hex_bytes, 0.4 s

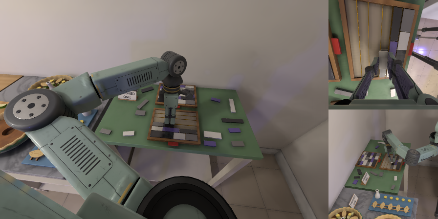R 25 454 356, -1 99 -15, -4 -15 -99, 21. Base. Head 22 48. Camera 1314, 0 74 67, 100 0 0

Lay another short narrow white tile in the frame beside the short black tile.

A248488957A77E48B7DE8800800800800800
